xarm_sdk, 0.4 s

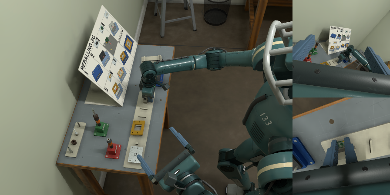R 543 -259 17, 0 1 -100, 7 100 1, 15. L 425 190 446, 66 -75 -7, -70 -65 30, 110. Base. Camera 325 569 1240, 16 -55 -82, -98 -16 -9
right.set_servo_cartesian([543.2, -258.6, 17.1, 179.6, 0.2, 175.9])
right.set_gripper_position(117)
left.set_servo_cartesian([425.3, 190.3, 446.1, 103.1, -72.1, 29.0])
left.set_gripper_position(850)
base.move(0.0, 0.0, 0.0)

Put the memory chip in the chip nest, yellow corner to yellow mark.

right.set_servo_cartesian([543.0, -273.3, 60.2, 179.6, 0.4, 176.0])
right.set_gripper_position(88)
left.set_servo_cartesian([425.4, 190.1, 445.9, 103.1, -72.1, 29.0])
base.move(-0.1, -0.1, 0.0)
